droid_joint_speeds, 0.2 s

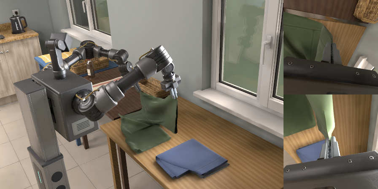R joints 123 23 -124 92 -65 16 -105, 617 -236 1039, 23 -4 -97, 96 -13 23, 4. L joints 102 22 -107 90 -65 -10 59, 656 163 945, 41 -6 -91, 90 -13 41, 3. Torso joints 704. Base. Camera -507 -1418 1836, 54 72 -43, 78 -63 -8

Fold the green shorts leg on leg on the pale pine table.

[-0.11, -0.27, 0.02, -0.40, 0.05, 0.14, -0.18, 1.00, 0.02, 0.18, -0.05, 0.00, 0.03, 0.03, -0.01, 1.00, 0.000, -0.039, 0.000, -0.14]
